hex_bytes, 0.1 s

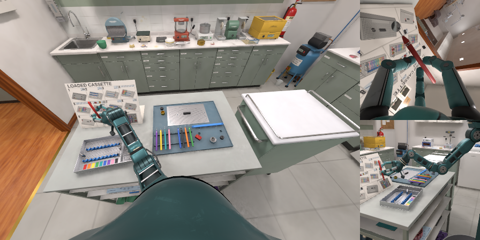R -468 509 460, -90 18 39, -31 -91 -28, 20, tips 0 -20 153, 14 8 154, -17 10 153. Base. Camera 693, 0 78 63, 100 0 0

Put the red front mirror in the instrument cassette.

9038518727DF945691E18800800800800800800800800800800800800
